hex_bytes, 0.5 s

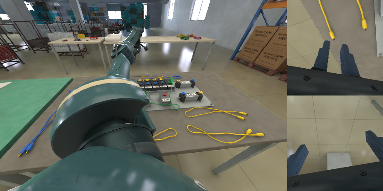R 461 153 -406, 31 94 13, -38 0 92, 110. L -88 271 756, -22 97 11, -47 0 -88, 21. Base. Head 68 39. Camera 420, 0 63 78, 100 0 0

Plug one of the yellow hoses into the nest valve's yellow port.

80080080080080080000074C7FDBEB7E64C57C0CEE800800800800800
